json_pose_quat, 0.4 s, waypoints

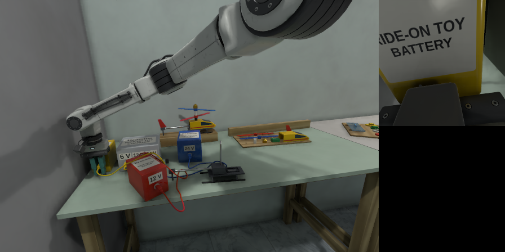R 944 172 22, 1 -1 -100, -51 -86 0, 16. Base. Camera 210 300 369, 74 -61 -28, -65 -76 -6
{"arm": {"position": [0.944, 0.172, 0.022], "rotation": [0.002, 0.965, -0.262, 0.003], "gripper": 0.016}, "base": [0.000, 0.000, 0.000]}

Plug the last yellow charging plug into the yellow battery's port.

{"arm": {"position": [0.944, 0.171, 0.021], "rotation": [0.001, 0.965, -0.261, 0.003], "gripper": 0.031}}
